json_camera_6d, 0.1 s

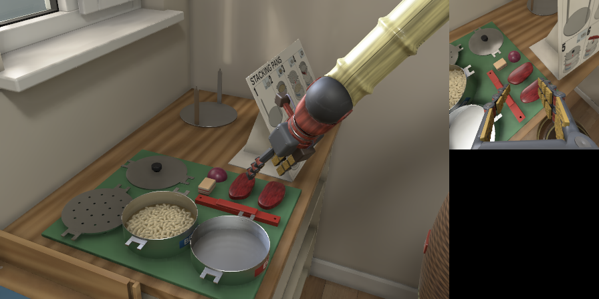R 96 44 940, -31 47 83, 86 -23 45, 68. Base. Camera 626, 2 -86 -51
{"arm": {"position": [0.096, 0.044, 0.940], "rotation": [-0.405, -0.853, 0.329, 0.861, -0.234, 0.452], "gripper": 0.068}, "base": [0.000, 0.000, 0.000]}

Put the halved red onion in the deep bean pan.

{"arm": {"position": [0.094, 0.044, 0.942], "rotation": [-0.405, -0.852, 0.330, 0.861, -0.234, 0.452], "gripper": 0.068}, "base": [0.028, -0.006, 0.000]}
